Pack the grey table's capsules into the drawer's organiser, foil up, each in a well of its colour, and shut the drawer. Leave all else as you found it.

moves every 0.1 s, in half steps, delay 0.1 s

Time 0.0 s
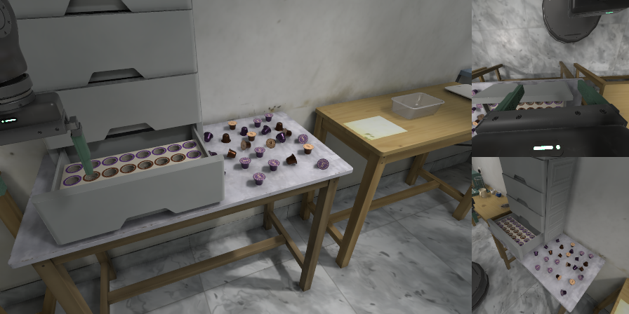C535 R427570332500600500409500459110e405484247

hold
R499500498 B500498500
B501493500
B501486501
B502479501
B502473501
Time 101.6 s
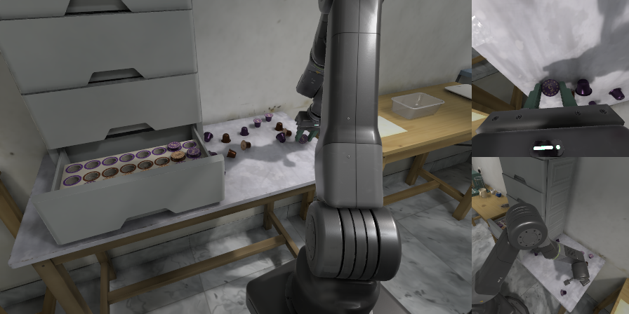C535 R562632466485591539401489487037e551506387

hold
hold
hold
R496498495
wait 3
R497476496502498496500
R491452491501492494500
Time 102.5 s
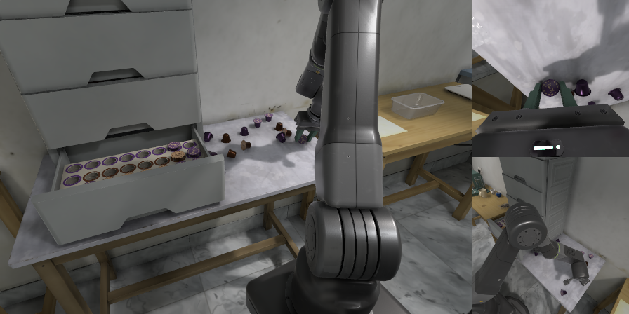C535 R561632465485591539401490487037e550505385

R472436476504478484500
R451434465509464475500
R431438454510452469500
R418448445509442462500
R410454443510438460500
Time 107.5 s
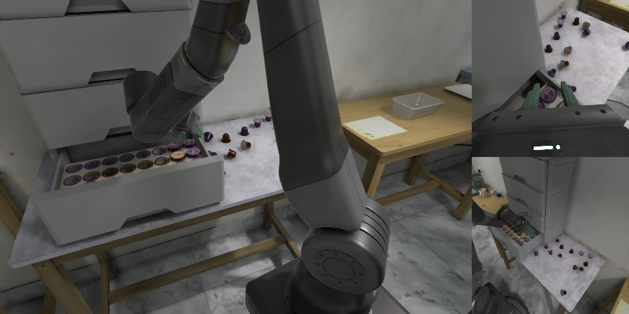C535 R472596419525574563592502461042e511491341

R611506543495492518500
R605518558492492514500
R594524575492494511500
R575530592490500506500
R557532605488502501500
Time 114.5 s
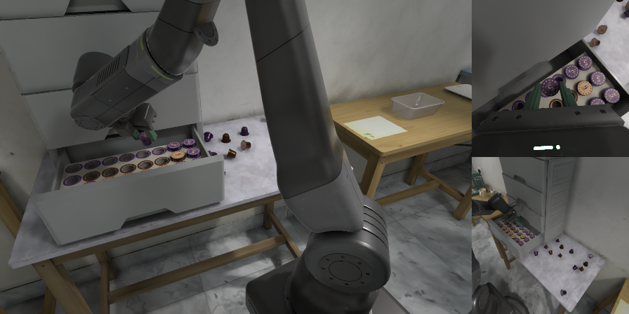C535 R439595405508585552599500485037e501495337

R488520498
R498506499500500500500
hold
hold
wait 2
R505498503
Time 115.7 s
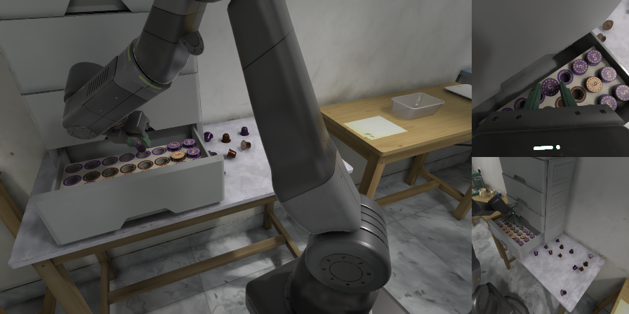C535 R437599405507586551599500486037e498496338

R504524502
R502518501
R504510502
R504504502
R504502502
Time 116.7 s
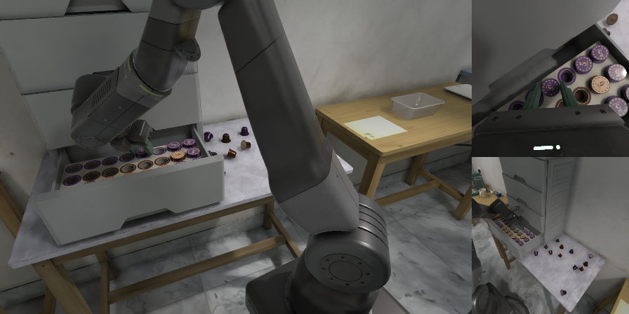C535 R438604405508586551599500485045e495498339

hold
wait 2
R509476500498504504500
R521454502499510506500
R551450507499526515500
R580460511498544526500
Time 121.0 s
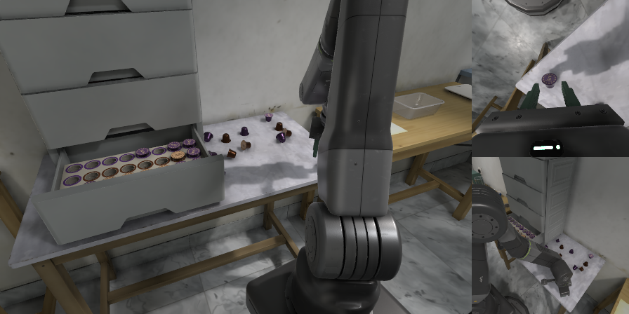C535 R570625426504599517404500526045e548493364

R501530498
R500522500
R501514498
R499506497
hold
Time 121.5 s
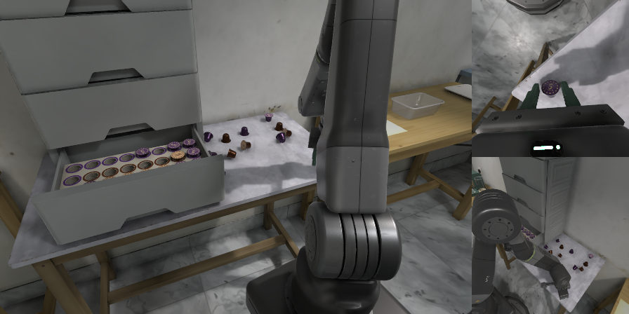C535 R570632426505598517403500526045e549496371

hold
R498498499502500501490
hold
R501500498500500500500
hold
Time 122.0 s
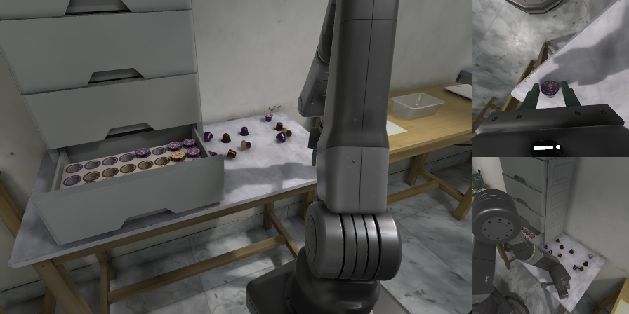C535 R570632426504598518403500526037e549496371

hold
hold
R495476497500496500500
R486454497501490498500
R463438494502476492500
R439436490505460487500
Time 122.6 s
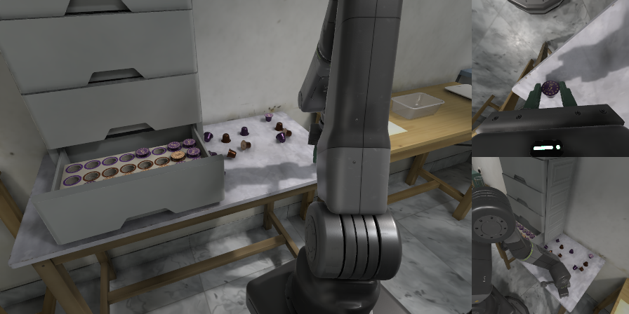C535 R568626426505598518402501520036e546492363

R418440488507444483500
R405448488506432480500
R398454486505430478500
R397458486504430475500
R397458486504430475500
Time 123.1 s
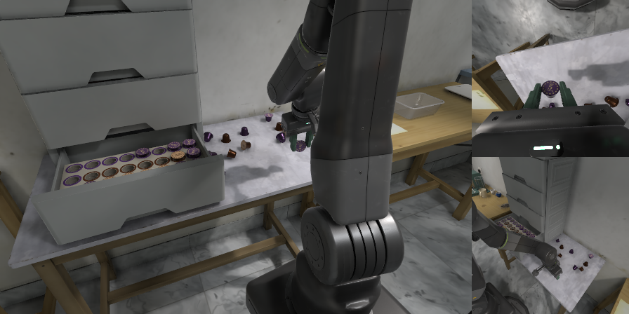C535 R546612423509596526406517470036e540487347

R396460487502430474500
R397462488503430472500
R397464488503432470500
R397466488501432469500
R397468488502432467500
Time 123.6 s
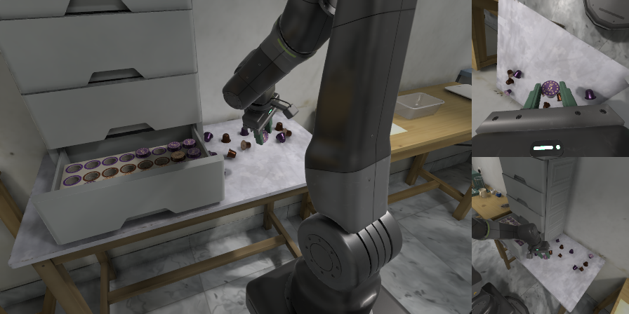C535 R516600419515591538457541419036e534485335

R398470486503434465500
R398474486501436464500
R397478488500438462500
R399482489501438460500
R400486487499438459500
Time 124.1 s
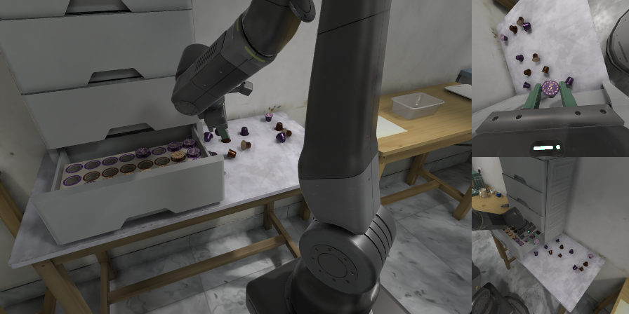C535 R487593416519585550527544414036e524487336

R400490487499440456500
R399496489498444453500
R400502492496446452500
R409508497494450456500
R422514497496458461500
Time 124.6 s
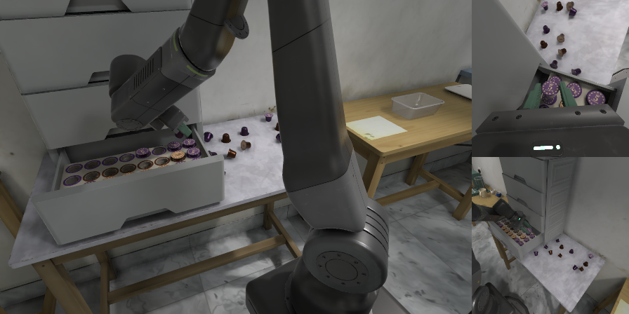C535 R460592413525576559581517444036e504493339

R446524496496472473500
R467528494497484485500
R487518495499492493500
hold
R503500499
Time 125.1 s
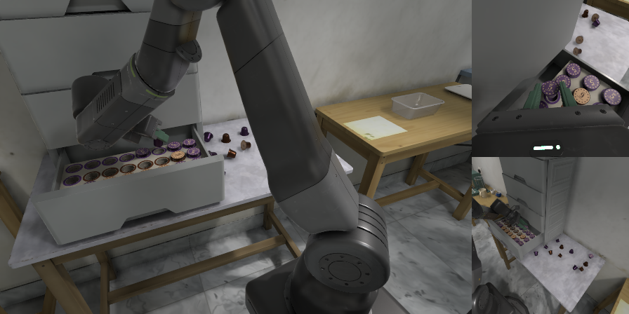C535 R448597412527573563592499460036e495498340

hold
hold
hold
R506498501
hold
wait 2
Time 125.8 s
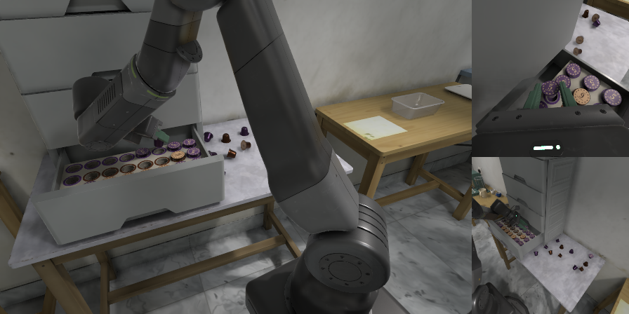C535 R449597412527573563592500460036e495498340

R502512496
R501524494
R499524493
R498516495
R499510493
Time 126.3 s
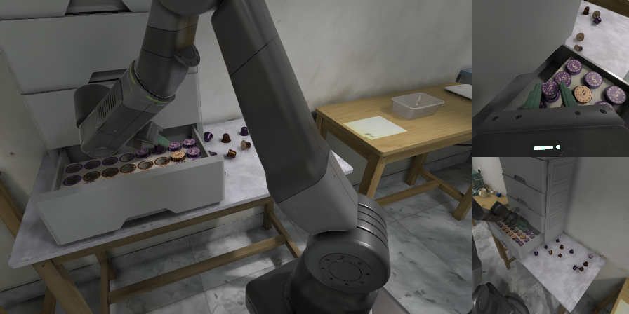C535 R449602411527573563592500460036e492500341

R498504490499502502509
R499502493
R501500498500500500500
hold
hold
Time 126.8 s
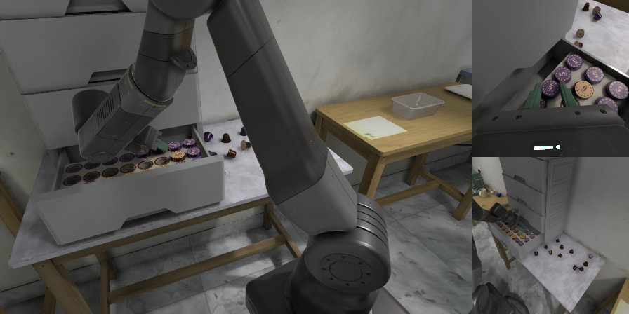C535 R448603410528573562591500460039e492500340

hold
hold
hold
R509476500500502504500
R520456501502504510500
R548450508502512522500
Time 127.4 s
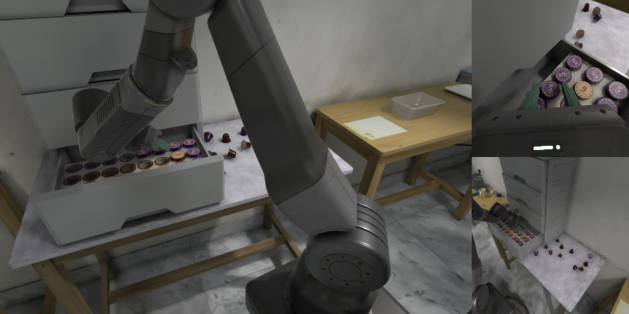C535 R448602410527574562591501459045e493499340

R576460515503522536500
R600474524501528548500
R614488529500532555500
R620498535499536554500
R616506542497538553500
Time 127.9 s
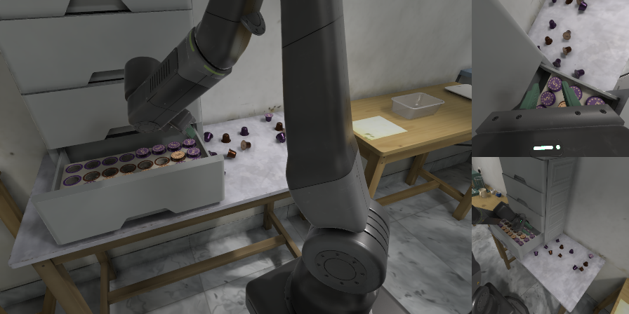C535 R470593415512580559575532442045e518489337

R609512554494540549500
R604514565492542545500
R593518577490544540500
R582520589488546535500
R571524597486546531500
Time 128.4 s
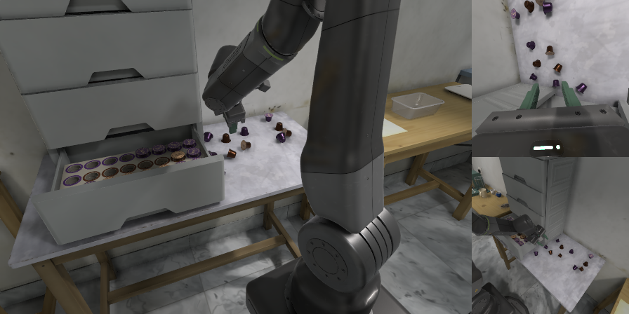C535 R499596431496585553527552419045e532486339

R563526602486544526500
R556528607485544524500
R551530609482544520500
R548530610481542519500
R545530610481542519500
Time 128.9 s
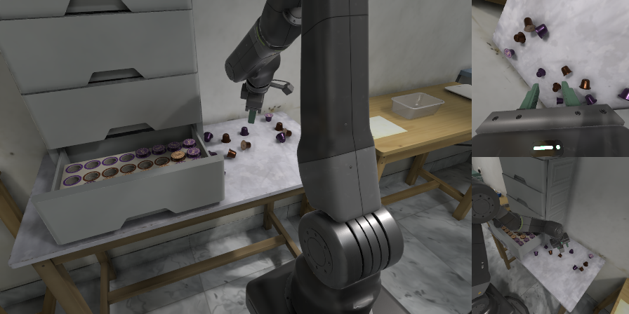C535 R516604459494590542478540411045e530493363

R543530611481542519500
R539530609482542517500
R539530609482540517500
R540530608480540516500
R537532597482536513500
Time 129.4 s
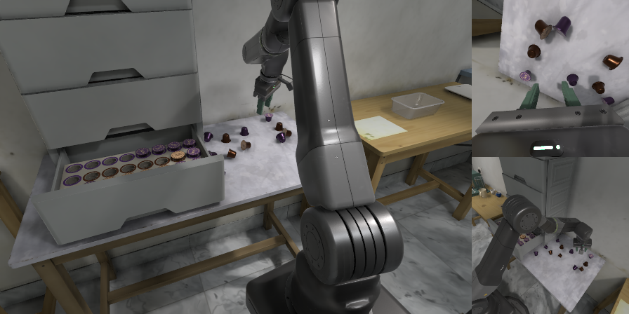C535 R527612490491596527439516422045e532512392

R529530581485532510500
R519530558491524509500
R512528536494514506500
R505516516
R502504505500502500500
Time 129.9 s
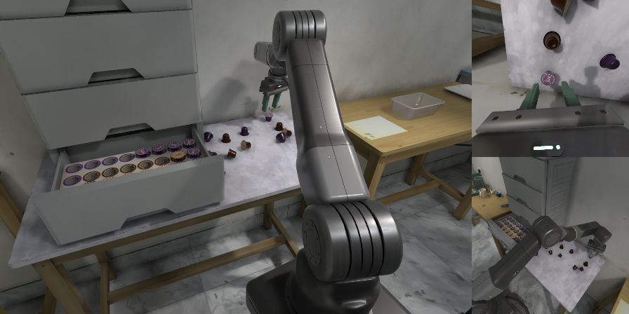C535 R535622510487598516420499440045e536535412

hold
hold
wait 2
R497496496
R496496495
hold
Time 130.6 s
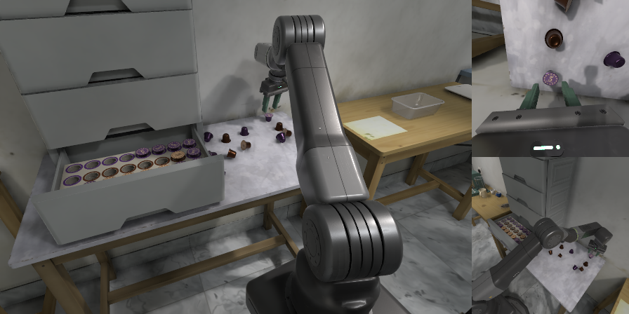C535 R535622510487598517420499441045e536535412

hold
hold
R498512499
R500526500501500498500
R501530498
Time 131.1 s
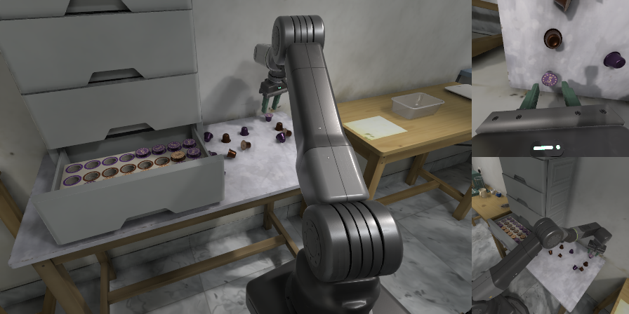C535 R535625510488598517420500441045e535536413

R499524497
R499516497
R499510497
hold
hold
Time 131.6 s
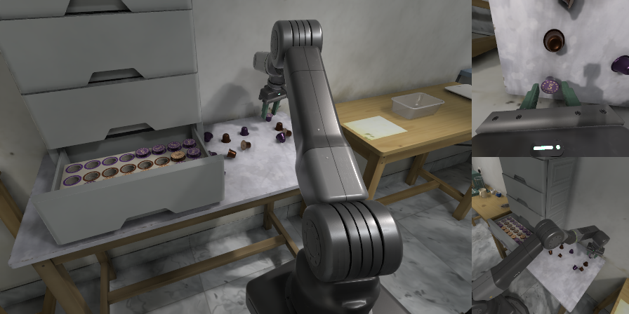C535 R535630510488598517420500441045e535538414

R498496499500500500489
R498498499
hold
hold
hold
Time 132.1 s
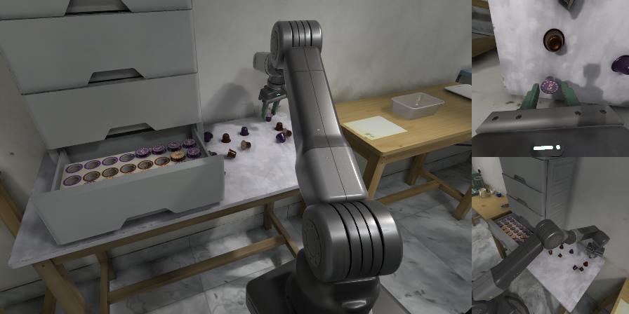C535 R534630510488598517420500441036e535538414

hold
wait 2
R498476490
R492452480502498501500
R480438457502496501500
R469440436502496501500
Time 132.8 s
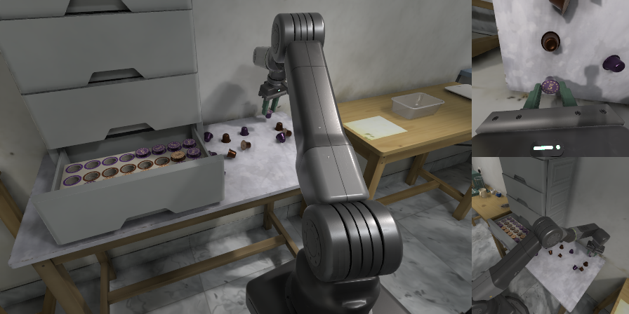C535 R533622506487598517420500439037e535530409

R460444413503494504500
R454450399503492504500
R452456390503492504500
R450460389503492504500
R450460389503492504500
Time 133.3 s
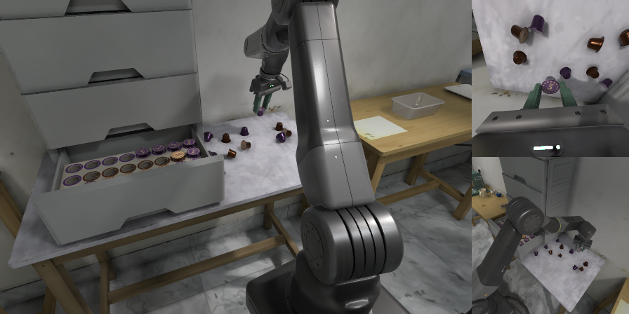C535 R522610482483597519424500435037e532511391

R449462391503492504500
R447464392503492504500
R442466392501492503500
R438468395502494501500
R435470397502494501500
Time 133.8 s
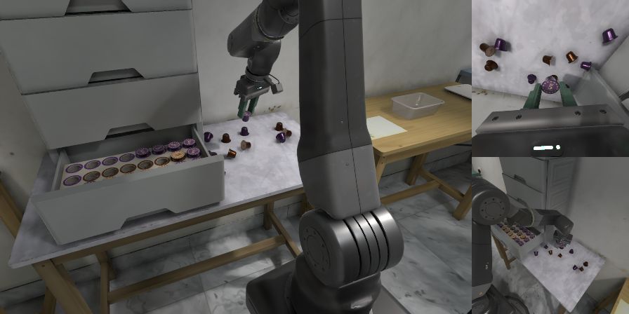C535 R507601453479596521429500430037e530495366

R430474397
R427476400499496502500
R423478402
R420480407497496501500
R417484410
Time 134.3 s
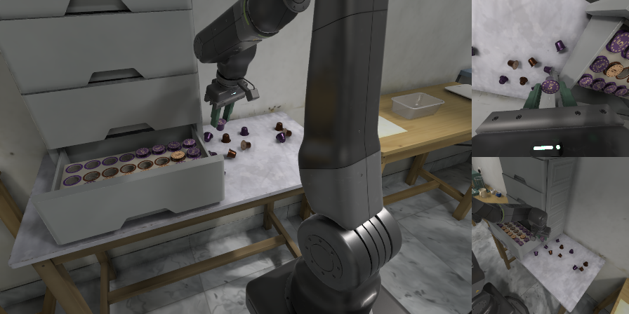C535 R487594425478595521431500427037e530487344

R413486413498498499500
R409488415497498496500
R406492418496496498500
R403494423495496497500
R399496426495498497500
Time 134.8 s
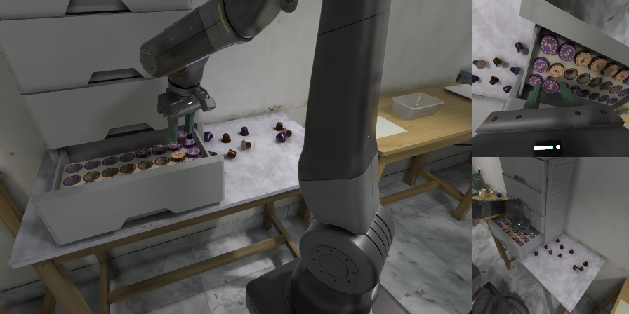C535 R460591400480596518434500425037e527486334

R397498429496498495500
R396500431496496495500
R395502433494496494500
R395504433494496494500
R395506433494496494500
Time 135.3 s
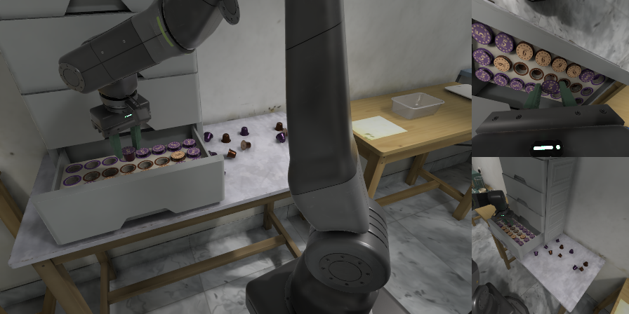C535 R434591383485598514435501424037e514489333

R397506434496496495500
R408510439495496497500
R424516448496498498500
R447524463498498499500
R469526477498498499500
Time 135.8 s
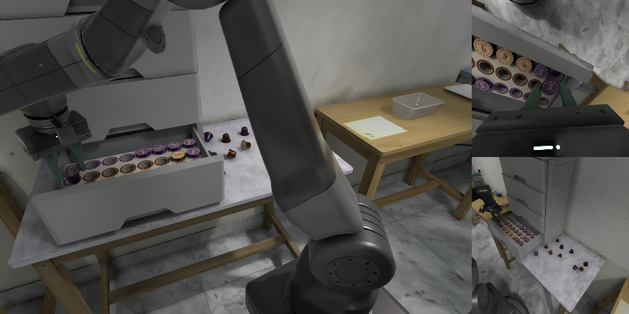C535 R409595367489599510437501422037e495497331

R487516491
hold
R503498499
hold
hold
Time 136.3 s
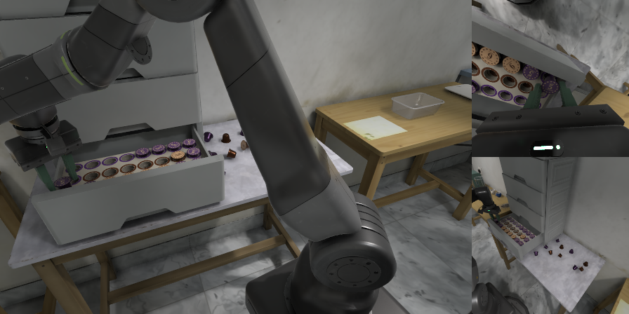C535 R406598365489599509438501422037e491499330

hold
R504498502
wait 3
R502498505
R500498509499500502500
R501508507
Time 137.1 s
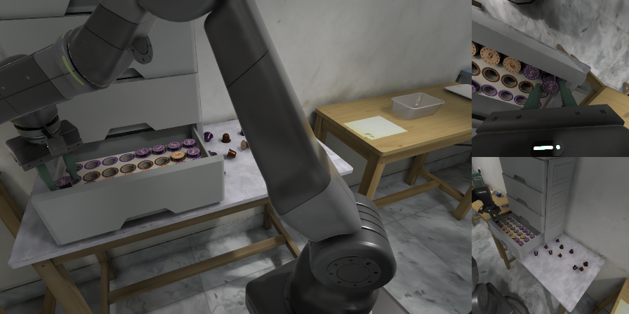C535 R406598366489599509438501422037e491499331

R502518501
R503518499
R504512497500500500505
R504506497
R503502499
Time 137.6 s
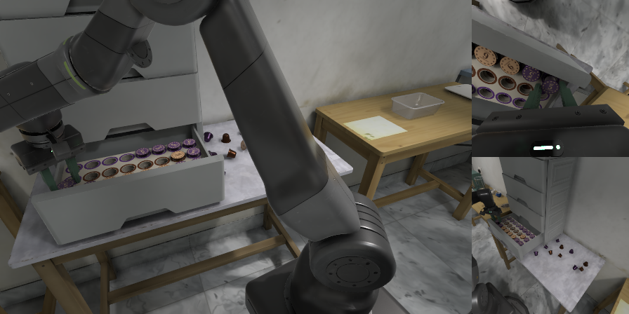C535 R406602366489599509438500422037e489500331

hold
hold
hold
hold
hold
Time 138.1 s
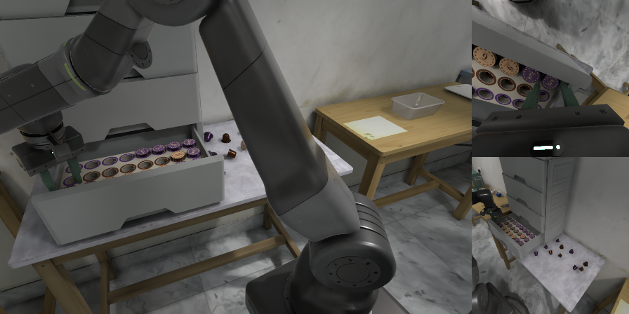C535 R406602366489599509438500422042e489500331

R510476503499502502500
R524456510498508504500
R550450525494516511500
R573460537492524516503
R596472549490532519500
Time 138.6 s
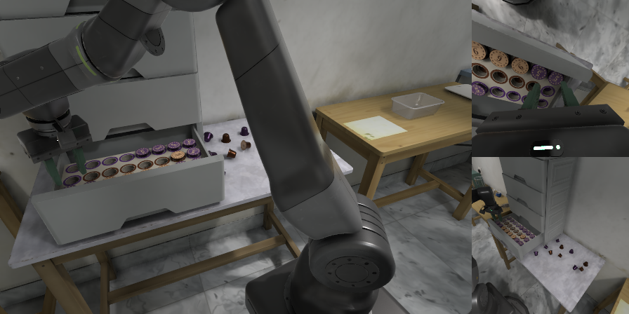C535 R412595369486599507433496426042e497496331

R609482556486536522500
R617488558486538522500
R617492558484538521500
R616496560484538521500
R615498561482538522500
